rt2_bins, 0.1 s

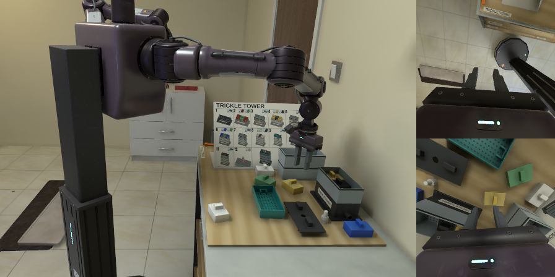R 522 -415 132, 0 0 -100, 17 99 0, 34. L 383 258 335, 0 0 -100, -55 -83 -1, 34. Base. Camera -451 -916 584, 66 67 -34, 73 -69 5

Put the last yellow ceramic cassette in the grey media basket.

0 131 136 120 128 128 118 176 128 128 128 128 128 128 176 128 128 128
